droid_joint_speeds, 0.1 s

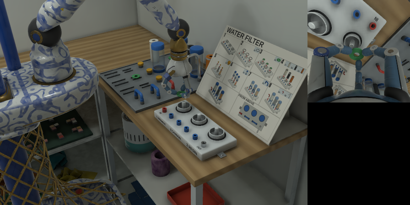R joints 45 42 18 104 -19 38 -109, 456 -239 86, 0 1 -100, -6 100 1, 31, tips 0 -26 133, 15 9 133, -23 13 133. Torso joints 583. Base. Camera -135 -1278 782, 36 77 -52, 89 -45 -6

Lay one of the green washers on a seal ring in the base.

[0.05, 0.12, -0.03, -0.09, -0.03, -0.03, -0.06, 0.89, 0.000, 0.000, 0.000, 0.000, 0.000, 0.000, 0.000, 0.000, 0.000, 0.000, 0.000, 0.000, 0.00]
